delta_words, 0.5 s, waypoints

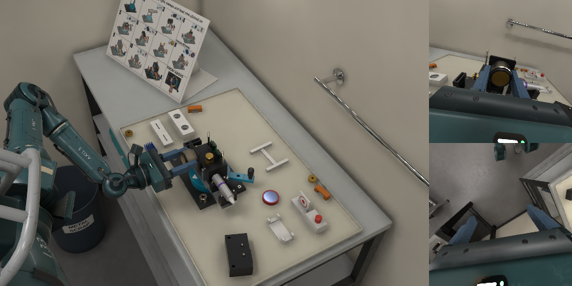R -25 767 189, 0 100 0, -6 0 100, 110. L -70 943 848, 88 1 48, 48 2 -88, 43. Base. Camera 1935, 0 72 69, 100 0 0

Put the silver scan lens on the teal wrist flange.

R right 0 L right 8 down 2 away 5 tipnear 1 cw 1 tipright 1 close 10 B500500500
